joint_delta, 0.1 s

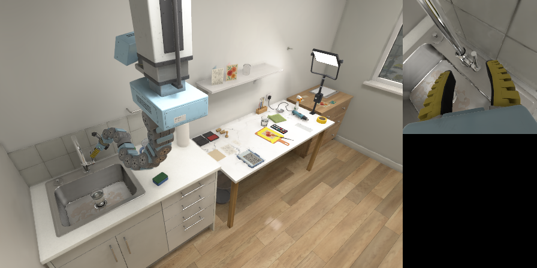R joints 1 6 -18 25 -1 -31 128, 692 282 313, 39 56 -73, 82 -57 0, 60. Torso joints 474. Base. Camera -769 379 1361, 67 -47 -58, -58 -82 0

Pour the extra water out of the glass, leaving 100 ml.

R471475499519494500477530 B500500500
